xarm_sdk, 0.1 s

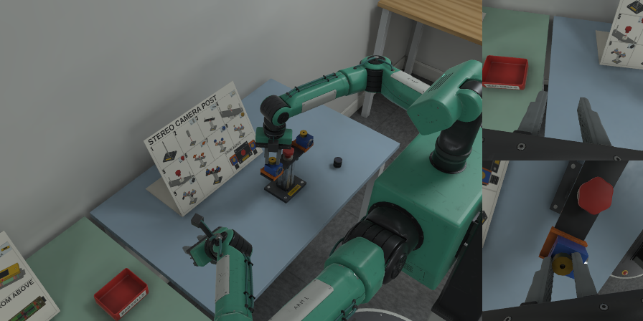R 572 -37 206, 0 0 -100, -81 -58 0, 24. L 501 388 257, 74 -7 -67, -9 -100 0, 40. Base. Camera -154 943 1444, 46 -53 -71, -75 -66 0
right.set_servo_cartesian([572.3, -37.3, 205.6, -179.8, 0.0, -54.2])
right.set_gripper_position(185)
left.set_servo_cartesian([500.7, 388.5, 256.8, -180.0, -47.9, -5.4])
left.set_gripper_position(306)
base.move(0.0, 0.0, 0.0)

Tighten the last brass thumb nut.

right.set_servo_cartesian([573.3, -37.7, 205.8, -179.9, 0.0, -79.7])
right.set_gripper_position(94)
left.set_servo_cartesian([500.7, 388.4, 256.9, -179.9, -47.9, -5.5])
